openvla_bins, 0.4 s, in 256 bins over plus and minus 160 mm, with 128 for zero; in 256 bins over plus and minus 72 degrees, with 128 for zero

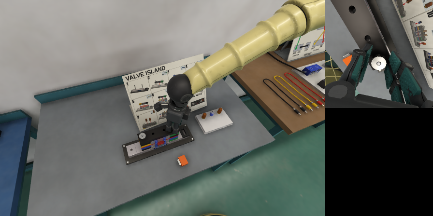R 51 74 634, -2 58 82, 38 -75 54, 37. Base. Camera 1544, 2 -58 -82

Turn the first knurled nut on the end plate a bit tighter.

128 129 128 128 128 128 0 128 128 128
